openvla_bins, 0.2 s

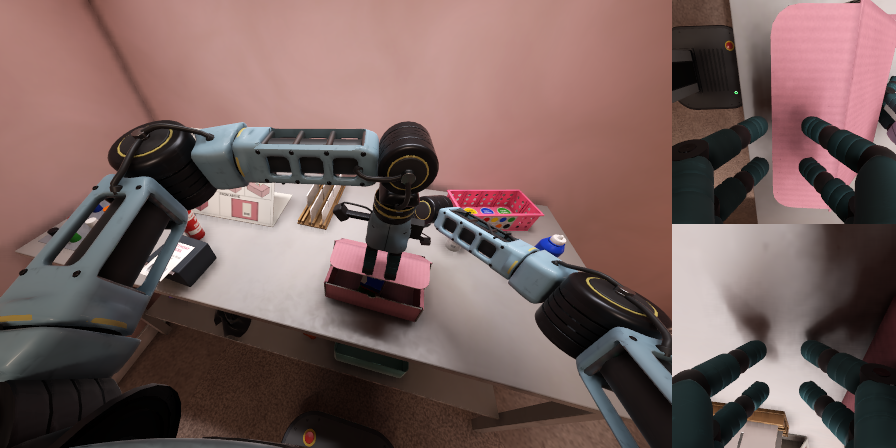R 143 54 713, -39 40 83, -36 76 -54, 25, tips 19 -20 131, 19 20 131, -19 20 131, -19 -20 131. L 85 74 429, 0 70 72, 29 -69 67, 24, tips 19 21 131, 19 -20 131, -19 -20 131, -19 20 131. Base. Head 14 45. Camera 572, 0 -71 -71

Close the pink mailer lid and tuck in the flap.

128 128 128 128 128 128 57 128 128 128 128 128 128 128 128 128 128 128 128 133 117 140 122 126 130 55 128 128 128 128 128 128 128 128 128 128 128 128 128 128 128 128 128
